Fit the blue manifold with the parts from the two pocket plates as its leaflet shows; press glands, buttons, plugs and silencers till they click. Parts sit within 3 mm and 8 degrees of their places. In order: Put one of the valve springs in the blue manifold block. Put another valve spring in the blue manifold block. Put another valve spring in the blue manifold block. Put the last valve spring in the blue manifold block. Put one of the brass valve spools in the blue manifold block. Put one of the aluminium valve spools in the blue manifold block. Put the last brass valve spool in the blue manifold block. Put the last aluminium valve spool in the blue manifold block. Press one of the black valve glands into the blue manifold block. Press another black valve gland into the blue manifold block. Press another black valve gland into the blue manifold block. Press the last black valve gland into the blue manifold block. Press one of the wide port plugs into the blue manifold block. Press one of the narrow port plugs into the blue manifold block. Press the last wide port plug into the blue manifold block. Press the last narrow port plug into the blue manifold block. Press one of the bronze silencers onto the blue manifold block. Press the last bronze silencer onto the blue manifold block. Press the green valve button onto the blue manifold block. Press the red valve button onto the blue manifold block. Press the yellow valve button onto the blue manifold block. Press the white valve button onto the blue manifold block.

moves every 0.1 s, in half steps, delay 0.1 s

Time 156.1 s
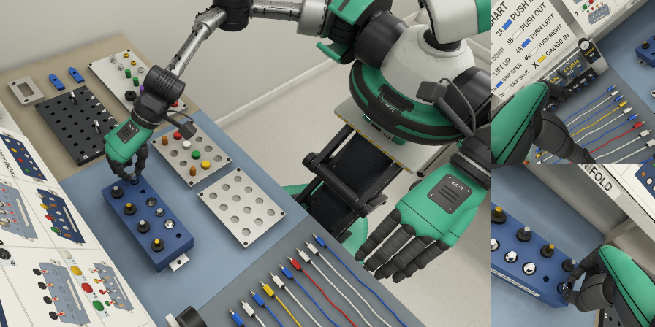C553 R455666353498600499426498433001t515535625i516557626m507544568r490542560l479540554e504617450 L566612300501600500574500568096t515512623i521394624m504394625r487393622l472396602e654605292

R500512500
R500510500
R500510500
hold
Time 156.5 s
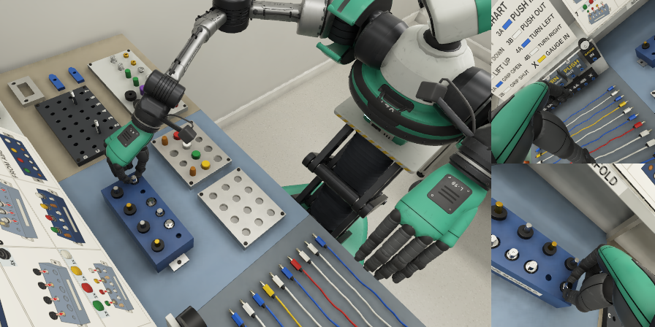C553 R455669353498600499426498433001t515535625i516557626m507544568r490542560l479540554e504618450 L566612300501600500574500568096t515512623i521394624m504394625r487393622l472396602e654605292

hold
Rt501505499i501495499r500500501
Rt500502499i500498499
Rt500499500i500500499r500500499
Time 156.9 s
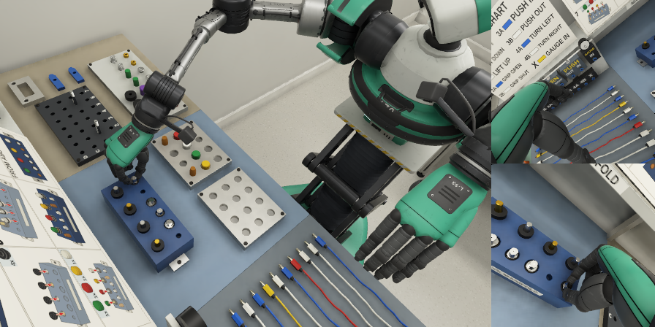C553 R455669353498600499426498433001t515535625i516558626m507544568r490542560l479540554e504618450 L566612300501600500574500568096t515512623i521394624m504394625r487393622l472396602e654605292

Ri500501500r500500499
Rt500498500i500502500
Rt500497500i500502500
Rt500496500i499504500
